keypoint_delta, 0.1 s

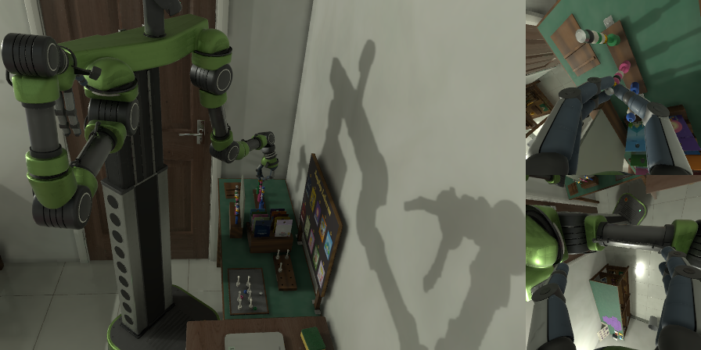R -393 462 909, 1 90 43, 8 42 -90, 126, tips 0 -75 146, 12 74 147, -12 74 147. L 119 1277 1841, -23 97 12, 87 26 -43, 0, tips 0 9 145, 12 -7 146, -12 -10 147. Base. Camera 2165, 5 56 82, 100 -9 0

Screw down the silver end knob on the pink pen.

R500500500 L484499485518499521540501531t500492497i500505498m500508497 B500500500
